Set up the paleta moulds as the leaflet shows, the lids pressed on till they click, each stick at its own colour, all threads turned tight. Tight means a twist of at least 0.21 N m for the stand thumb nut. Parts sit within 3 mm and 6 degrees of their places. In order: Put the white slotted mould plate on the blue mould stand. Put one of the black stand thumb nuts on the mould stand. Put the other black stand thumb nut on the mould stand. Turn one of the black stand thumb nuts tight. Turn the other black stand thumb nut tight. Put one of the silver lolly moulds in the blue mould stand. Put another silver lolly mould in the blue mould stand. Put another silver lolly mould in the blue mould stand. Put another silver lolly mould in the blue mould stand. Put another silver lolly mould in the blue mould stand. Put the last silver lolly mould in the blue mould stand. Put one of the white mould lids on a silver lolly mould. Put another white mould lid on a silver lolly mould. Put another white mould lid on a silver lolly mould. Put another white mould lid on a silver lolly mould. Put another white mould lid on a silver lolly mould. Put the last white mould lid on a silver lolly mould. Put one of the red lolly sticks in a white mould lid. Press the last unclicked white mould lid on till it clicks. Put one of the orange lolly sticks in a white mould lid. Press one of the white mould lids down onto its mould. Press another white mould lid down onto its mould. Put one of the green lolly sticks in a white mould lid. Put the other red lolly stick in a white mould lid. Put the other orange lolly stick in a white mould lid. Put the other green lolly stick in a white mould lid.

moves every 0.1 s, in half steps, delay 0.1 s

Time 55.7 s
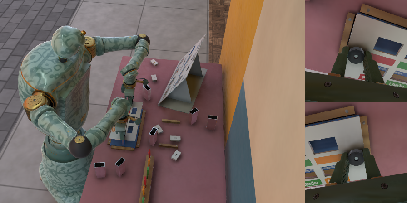C545 R472838530500600500484500401027e436778467 L480838589500600500486500401029e493786660

R499500502502600501500 L500498497499600502500
R499500502502598501500e499534502 L500498497499598502500e494534498
R499500502502598501500 L498498499497598500500
R499500502502598501500 L497498498497598500500
R499500502502598501500 L497498498499598502500
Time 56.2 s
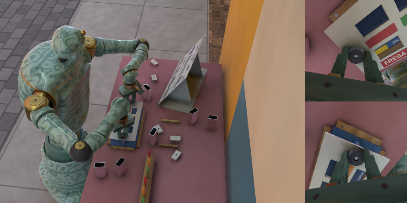C545 R472838530500600500410500457027e435786467 L480838589500600501411501455029e492794660

R500500503502598501500 L500498497499598502500
R500500503500596500500 L500498497499596502500e493534492
R500500503500582500500 L498498499500584500500
R500500503502564501500 L497498500500566500500
R502500501502540501500 L497500500500538500500
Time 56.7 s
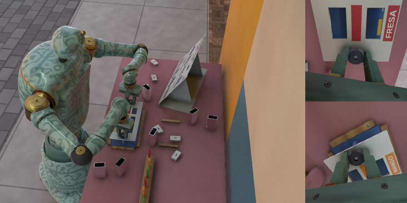C545 R472838530500600500409500542027e435793468 L480838589500600500409500540028e490802658

hold
hold
L500500500500502500511
hold
hold
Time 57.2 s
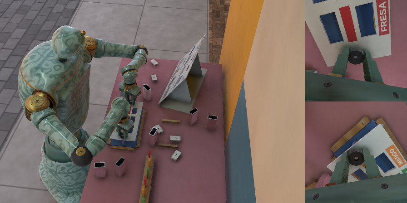C545 R472838530500600500417500556027e435795469 L480838589501600500416500555031e490803658

hold
L499498502500496500500
L499498502500476500500
L500500500500452500500
L500500500500430500500
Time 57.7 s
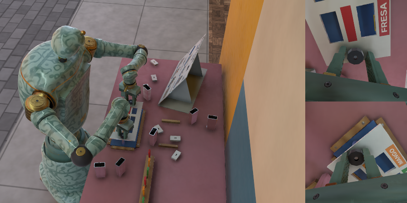C545 R472838530500600500417500556027e435795469 L480838589501600500413500549038e490802658

L500500500500416500500e503480505
L499498502500426500500
L499498502500442500500
L500500500500466500500
hold
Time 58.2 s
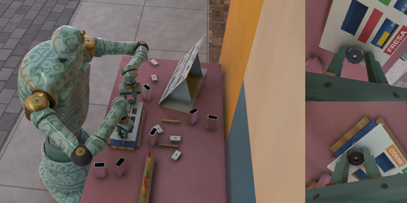C545 R472838530500600500418500557027e435794469 L480838589500600500401500485038e491797659

hold
L500498500500502500462
hold
hold
hold
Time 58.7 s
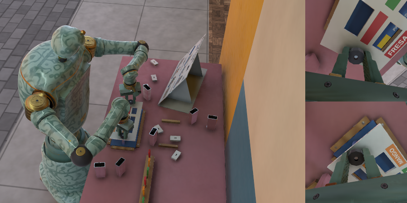C545 R472838530500600500418500557027e435794469 L480838589500600501402501480027e492796659

L497498500499504502500
L497498500499524502500
L497498500499550502500
L497498500500574500500
L498498499500586500500
L497498498499582502500
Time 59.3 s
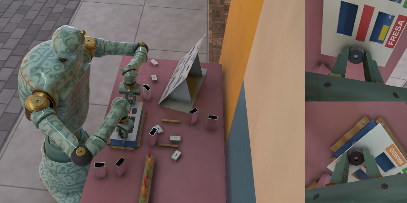C545 R472838530500600500418500557027e435794469 L480838589501600500402501519029e491799659

L498498499500564500500e495526493
L497500500500536500500
L497500500500514500500
hold
hold
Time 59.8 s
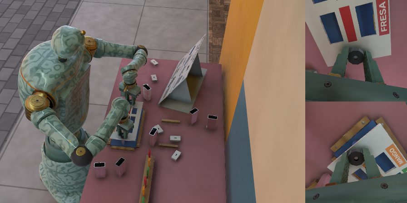C545 R472838530500600500418500557027e435795469 L480838589501600500416500555028e490804658

R500500500500500500511 L500500500500500500510
hold
hold
hold
R499490502 L497492500
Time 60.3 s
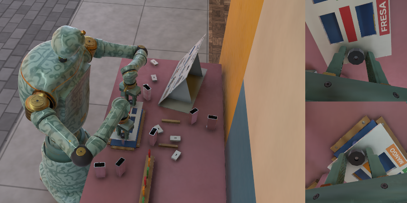C545 R472838530499600500418499557038e435795469 L480838589500600500416500555038e490804658

R499476502 L499480502
R499454492 L503460502500490500500
R499432476 L509438507502472501500
R498436448500498500503 L526430518502456501500
R499464418 L549440531500448500500
